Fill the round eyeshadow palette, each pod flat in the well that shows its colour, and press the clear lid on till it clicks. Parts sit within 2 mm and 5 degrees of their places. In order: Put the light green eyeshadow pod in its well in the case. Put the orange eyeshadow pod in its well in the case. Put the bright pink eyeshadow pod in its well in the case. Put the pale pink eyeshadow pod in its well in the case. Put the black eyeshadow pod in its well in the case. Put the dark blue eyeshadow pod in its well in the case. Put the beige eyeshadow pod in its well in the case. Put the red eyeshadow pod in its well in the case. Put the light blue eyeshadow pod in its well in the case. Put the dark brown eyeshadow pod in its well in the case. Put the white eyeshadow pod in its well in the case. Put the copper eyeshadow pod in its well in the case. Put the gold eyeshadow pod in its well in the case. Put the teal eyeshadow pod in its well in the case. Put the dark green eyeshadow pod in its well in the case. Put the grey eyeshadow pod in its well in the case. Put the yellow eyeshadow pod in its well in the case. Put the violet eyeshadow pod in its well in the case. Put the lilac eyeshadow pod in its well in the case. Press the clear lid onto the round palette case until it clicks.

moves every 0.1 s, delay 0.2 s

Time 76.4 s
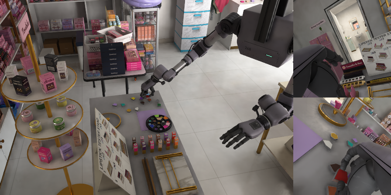C535 R502764616500600500403500475011t515527608i522563609m505544566r488541558l473538553e594693661 L590696448446584496573549548096t515512623i526395624m505394625r484394622l460398603e678709516

R531501445500507500500
R532501446500507500500
R532501446500507499500r500501499l500501499
R531501448500507499500
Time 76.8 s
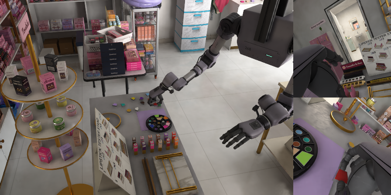C535 R516764593499600500401499486011t515527608i522562609m505545563r488542556l473539551e608706642 L590696448446584496573550548096t515512623i526395624m505394625r484394622l460398603e678709516

R529501448500507500500
R528503452500507500500
R521507465500505500500
R513509478
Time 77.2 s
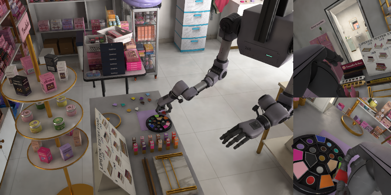C535 R530765569500600500400500498011t515527608i522562609m505545563r488543555l472539551e621711617 L590696448446584496573550548096t515512623i526395624m505394625r484394622l460398603e678709516

R505507491500501500500
R502503496
hold
hold
